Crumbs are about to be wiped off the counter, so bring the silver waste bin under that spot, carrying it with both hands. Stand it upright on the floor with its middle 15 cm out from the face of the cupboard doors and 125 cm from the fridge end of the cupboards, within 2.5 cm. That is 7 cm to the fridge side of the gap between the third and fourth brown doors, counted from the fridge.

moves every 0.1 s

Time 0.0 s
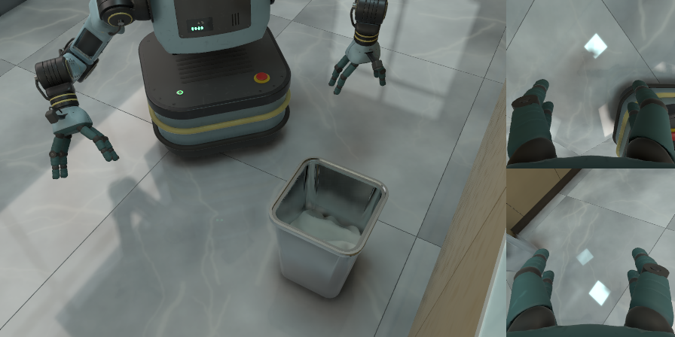C549 R399711435529565429405527485111t519434631i519566631m481566631r481434631e371714538 L569713508500600500403500475112t519566631i519434631m481434631r481566631e582625575

Rt500501500i500499500m500499500r500501500 Lt500499500i500501500m500501500r500499500
R501500500498498501500t500512500i500488500m500488500r500512500 L499500498499499500500t500488500i500512500m500512500r500488500
R504499499496494502500 L499499493499497500500
R508499497492489505500t500511499i500489499m500489499r500511499 L498499487498495499500t500489500i500511500m500511500r500489500
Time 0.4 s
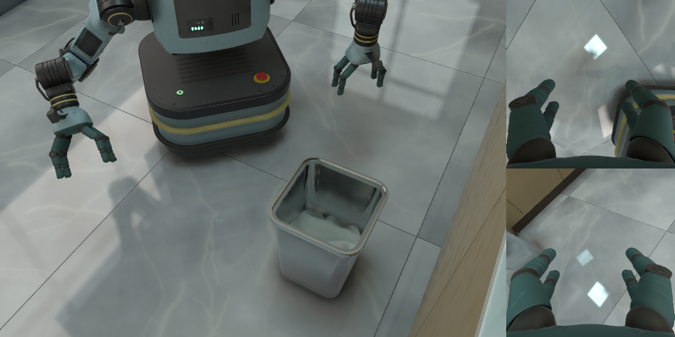C549 R400710434531563429405525480094t519445631i519555632m481555632r481445632e371714538 L568713506500600499404500474095t519555631i519444631m481444631r481556631e583626575

R512499495488484507500t500511499i500490499m500490499r500510499 L497498481496494499500t500489500i500511500m500511500r500489500
R518499494485480509500t500512500i500489500m500489500r500511500 L496498476495492498500t500489500i500511500m500511500r500489500
R523498492482477509500t500511500i500488500m500488500r500512500 L495497472494491498500t500489500i500511500m500511500r500489500
R528497490481475510500t500505500i500492500m500492500r500508500 L495497469494490498500t500500499i500501500m500501500r500499500
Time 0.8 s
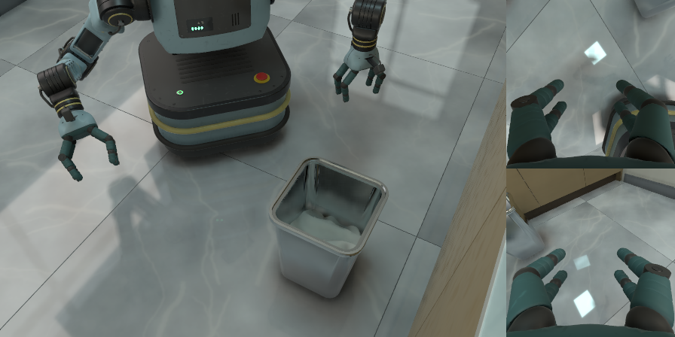C549 R407710432542554427411508455068t519459631i519543631m481543631r481457631e370714539 L567713498503600494407500464070t519542631i519456631m481456631r481544632e586628569

R532497489480475510500t500515499i500477498m500477498r500523498 L496496468494490498500t500492499i500513499m500513499r500487499
R535496489480474511500t500505500i500493500m500493500r500507500 L496496468495491498500t500497500i500504500m500504500r500496500
R538496488480474511500t500499500i500502500m500502500r500498500 L495496469495491498500t500497500i500504499m500504499r500496499
R541495488480474511500 L495496469494491499500
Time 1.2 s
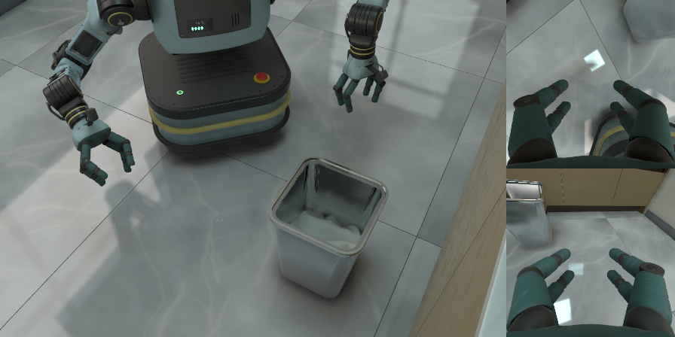C549 R420709427558544431430483430055t519464631i519535631m481535631r481465631e368713534 L565711486506599489411500454062t519539631i519461631m481461631r481539631e589630560

R543495487480474511500t500496500 L495495469494491499500
R545495487480474511500 L495495468494491499500
R546495486480474510500 L495495468494491498500
R548495486480474510500 L495496468494492498500
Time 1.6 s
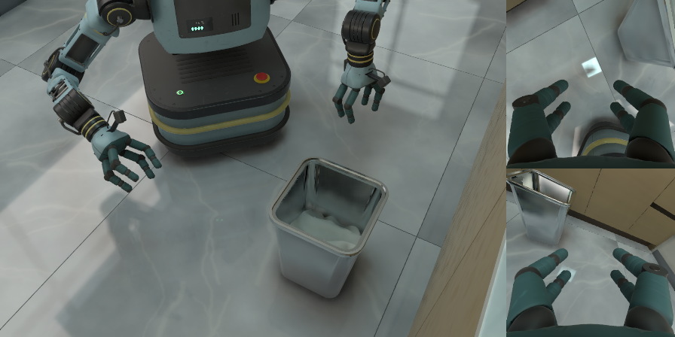C549 R437707422572538442459457420061t519461631i519539631m481539631r481461631e365711521 L563710475510598484417499444062t519539631i519461631m481461631r481539631e586626550

R549495485480474511500 L495495469494492498500
R550495485480474511500 L496495469495492499500
R550495485480474511500 L496495469495491499500
R551496485480473511500 L496496468494491499500e492499474
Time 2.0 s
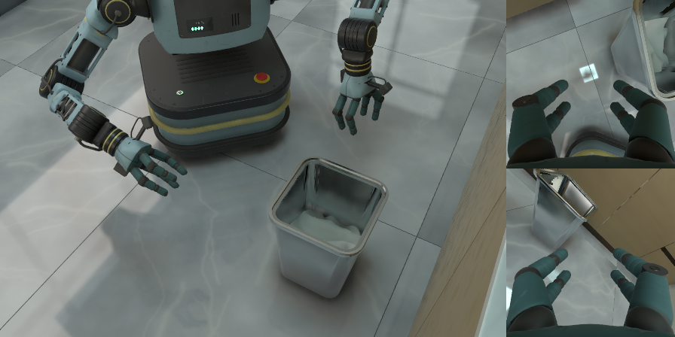C549 R454706417583537458492434425061t519461631i519539631m481539631r481461631e369709504 L562708464513597479424497435062t519539631i519461631m481461631r481539631e582622540

R551496485481473511500 L496496468494491498500e495505475
R551496486481474511500 L496497468494491498500e497509476
R550496486480474511500 L496497469494491498500e497509476
R549497486480474511500 L496497469494491498500e496510476
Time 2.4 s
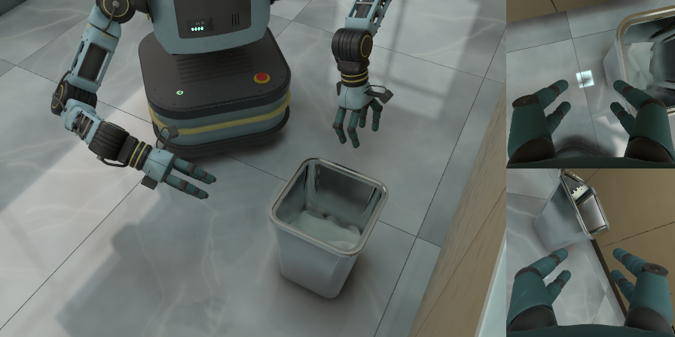C549 R472705411588541477523420445061t519461631i519539631m481539631r481461631e382708486 L560707452518595475431494428062t519539631i519461631m481461631r481539631e580624531

R547498486480474512500 L497498469494491498500e495510476
R545499487480474512500 L497499468494490498500e494512475
R543500488480474512500 L497500468493489498500e491510474
R539500490481476511500 L498500470493490498500e491509476
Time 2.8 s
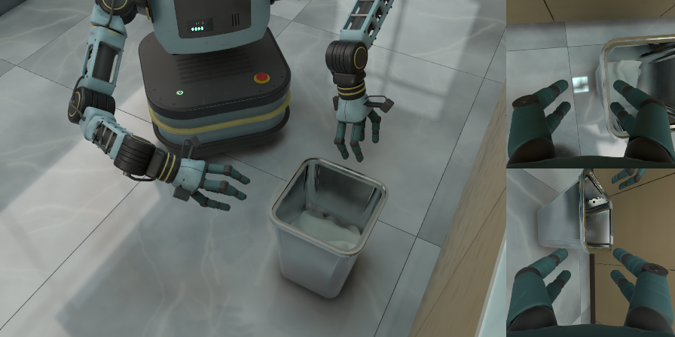C549 R488706407586550494548415476061t519461631i519539631m481539631r481461631e398701472 L559707440524593471441490420062t519539631i519461631m481461631r481539631e577628522

R533501491483479510500 L498501474494491498500e492510479
R525501494487483508500 L498501480495492498500e494510484
R517501496490488506500 L499502486496494499500
R510500498494493504500 L499501491497496499500
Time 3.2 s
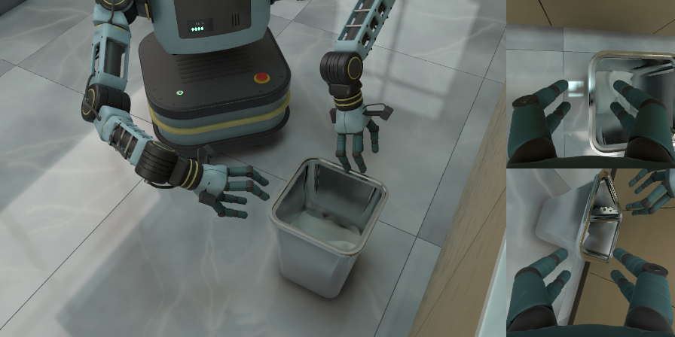C549 R496707405581558503558419500061t519461631i519539631m481539631r481461631e410693465 L559708433528591469448487415062t519539631i519461631m481461631r481539631e575631515

hold
R502499500499499500500
hold
hold
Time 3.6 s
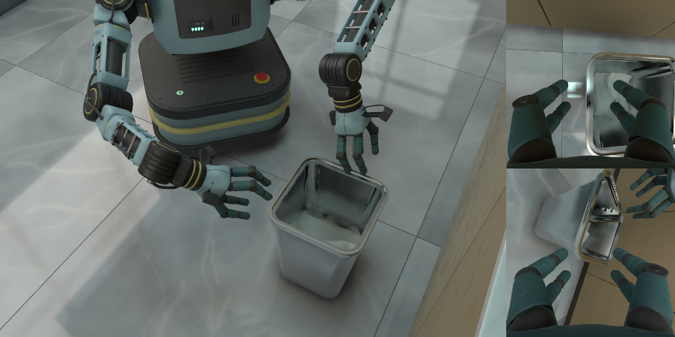C549 R497707404581559503559419502061t519461631i519539631m481539631r481461631e412692465 L559708433529590468449486415062t519539631i519461631m481461631r481539631e574631515

R500499500500500500500
hold
hold
L500498501
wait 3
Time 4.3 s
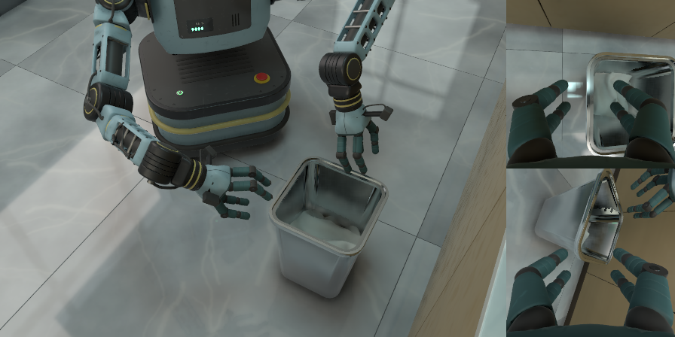C549 R497707404581559503559419502061t519461631i519539631m481539631r481461631e412692465 L559708433529590468449486415062t519539631i519461631m481461631r481539631e574631515

R506508501t500505500i500495500m500495500r500505500 L503509497t500495500i500506500m500506500r500495500
R512518502 L506520493
R518526502t500505500i500495500m500495500r500505500 L509529490t500495500r500495500
R521529502t500505500i500495500m500495500r500505500 L510532489t500495500i500505500m500505500r500495500
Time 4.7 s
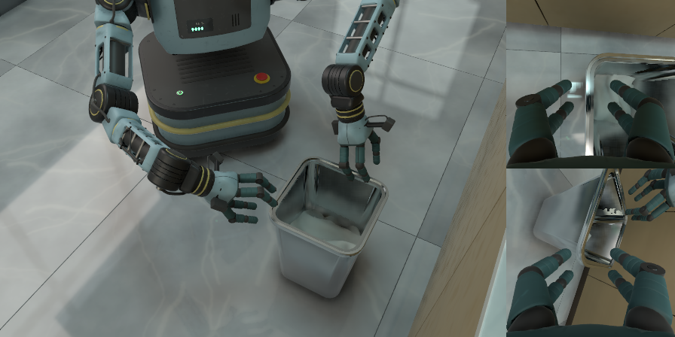C549 R501713404581559504559419502051t519466631i519534631m481534631r481466631e414693465 L561715430529591469449487415051t519534631i519467631m481467631r481534631e574633512

R520527502t500505500i500495500m500495500r500505500 L510530490499501500500t500495500i500505500m500505500r500495500e500520488
R518524502t500505500i500495500m500495500r500505500 L509527491t500495500i500505500m500505500r500495500e502520491
R514518502t500505500i500495500m500495500r500505500 L507520493t500495500i500504500m500504500r500495500e502518493
R510513501t500505500i500495500m500495500r500505500 L505514495t500495500i500504500m500504500r500496500e501514494
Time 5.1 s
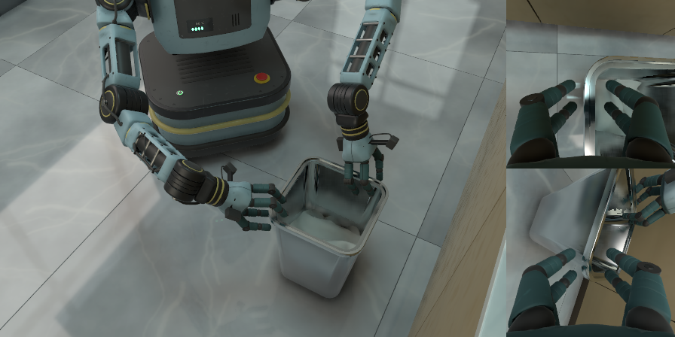C549 R508721405581559504559419502040t519473631i519529631m481529631r481471631e420694466 L564724427528590468449486415040t519528631i519472631m481472631r481528631e574640509

R505507501t500505500i500495500m500495500r500505500 L503508497t500495500i500504500m500504500r500496500
Rt500505500i500495500m500495500r500505500 L501503499t500495500i500504500m500504500r500496500
Rt500505500i500495500m500495500r500505500 Lt500495500i500504500m500504500r500496500
Rt500505500i500495500m500495500r500505500 Lt500495500i500504500m500504500r500496500
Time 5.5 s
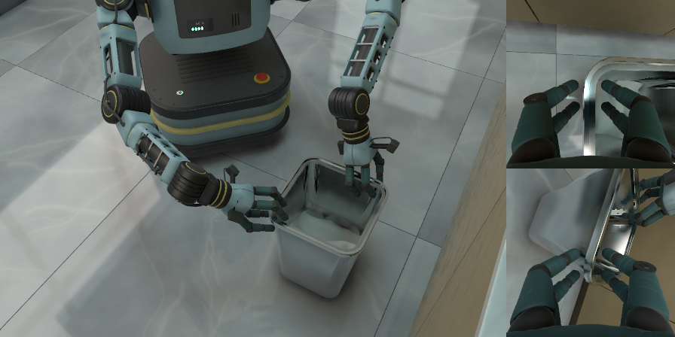C549 R508723405581559503559419502028t519479631i519523631m481523631r481476631e421695467 L564726426528590468449486415029t519521631i519476631m481476631r481524631e574642508

Rt500505500i500495500m500495500r500506500 Lt500495500i500504500m500504500r500496500
Rt500505500i500495500m500495500r500506500 Lt500495500i500504500m500504500r500496500
Rt500505500i500495500m500495500r500506500 Lt500495500i500504500m500504500r500496500
Rt500499500i500495500m500499500r500507499 Lt500495500i500504500m500504500r500496500
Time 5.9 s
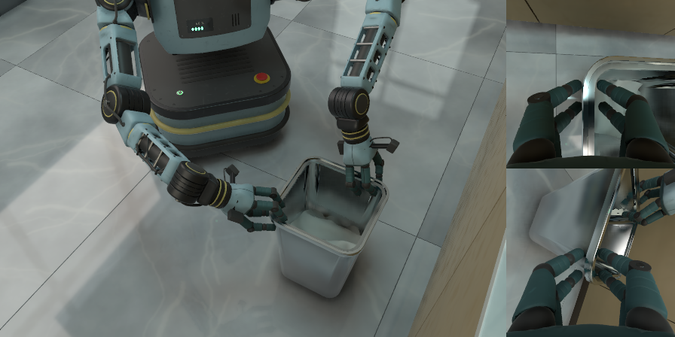C549 R508723405581559503559419502017t519483631i519517631m481520632r481480632e421695467 L564726426528590468449486415018t519515631i519481631m481481631r481519631e574642508

Rt500499500i500495500r500507499 Lt500495500i500504500m500504500r500496500
Ri500499500m500500499r500507499 Lt500495500i500504500m500504500r500501500
Rr500507499 Lt500495500i500504500m500504500
Rr500507499 Lt500495500i500504500m500504500
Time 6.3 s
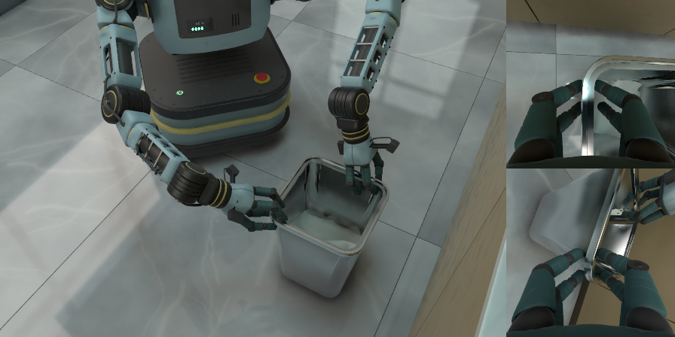C549 R508723405581559503559419502018t519482631i519517632m481521631r481484632e421695467 L564726426528590468449486415008t519509631i519485631m481485631r481519631e574642508

Rr500507499 Lt500499500i500504500m500504500
Rr500507500 Li500501500m500504500
Li500499500m500504500
Rr500507499 Lt500501500m500504500
Rr500509499 Lt500495498i500507498m500506498r500494499
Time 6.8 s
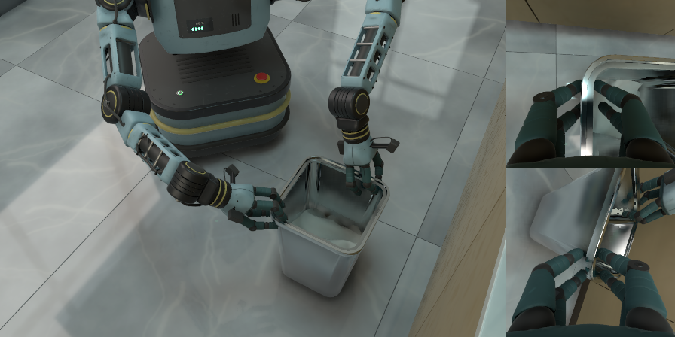C549 R508723405581559503559419502018t519482631i519517632m481521631r481488633e421695467 L564726426528590468449486415008t519509631i519485631m481489631r481520631e574642508

Rt500511496i500483493m500484494r500518491 Lt500485492i500523489m500521489r500478491
R501495501t500521490i500469483m500469485r500532480 L500495500t500476486i500535478m500533477r500466481
R501490501t500527485i500460473m500459475r500539468 L499490500t500474483i500535475m500536473r500468479
R501484501t499525487m500461476r500536472 L499482500i500533477m500534474r500476484
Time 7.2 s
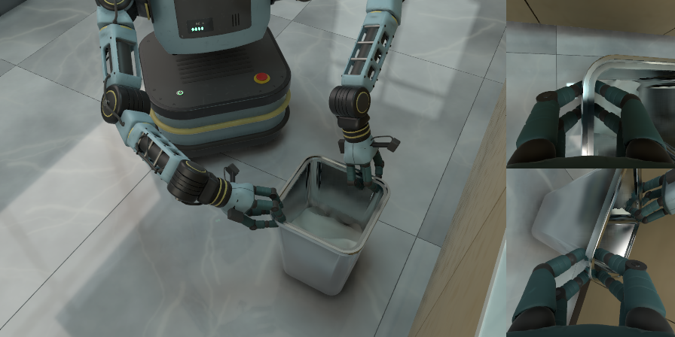C549 R508722405580560503560420502008t520487628i519512631m481517630r481493631e421694466 L564724427528590468448486416000t519507630i519492629m481492630r481506626e574641509

R501477501t498522488i500463474m500464477 L499478500t500475484r500477485
R501476501t498522489 L499477500
R501480501t498520490i500465475m500466479r500537471 L499481499i500530480m500535474
R500488501t499521489i500468477m500468481 L499486499
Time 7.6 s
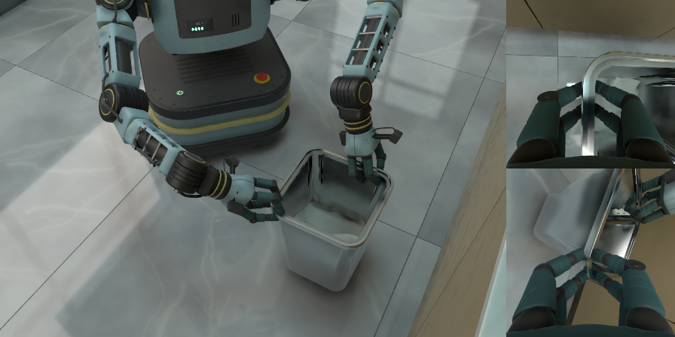C549 R509715405580559503559420502005t519487629i519509629m481513628r481490632e421692465 L564718427528590468448486416000t518507630i519493629m481492630r481506626e574638510

Ri500469478m500470482r500539469
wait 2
R500498501
R501498502 L500497501
R507497507 L506497506
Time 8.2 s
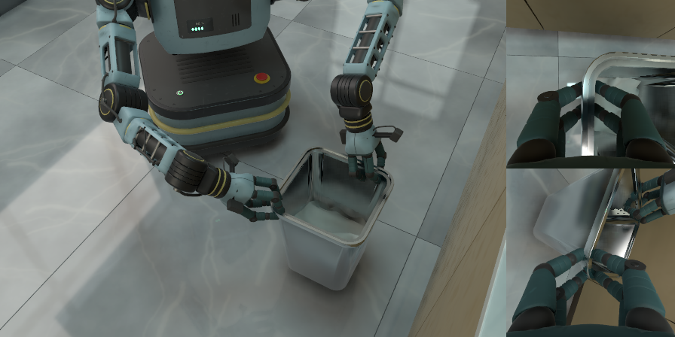C549 R509714405581559503559419502005t520487629i519509629m481513628r481490632e420692465 L564717427528591468448487416000t518507630i519493629m481492630r481506626e574638510

R515497514500501500500 L515496512
R526497523t499522488i500469479m501471483r500540468 L526496520500500500500
R534497531500502499500 L534496527e524503531
R540497537500502499500 L541496532500501500500e527504539
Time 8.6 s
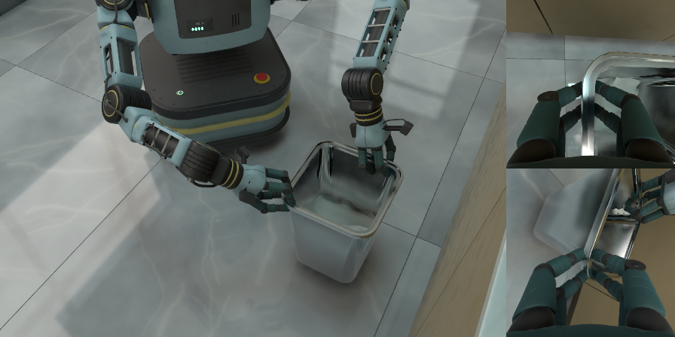C549 R516714411581559502559419501005t520487629i519509629m481513628r481490632e422695467 L572717433528591468447487416000t518507630i519493629m481492630r481506626e580637517

R544496541500502499500 L545496536i500528480m500535473r500477484e524500543
R546497542 L546496537499501500500e521500545
R546497542500502499500 L547496538
R546498543 L547497538500501500500
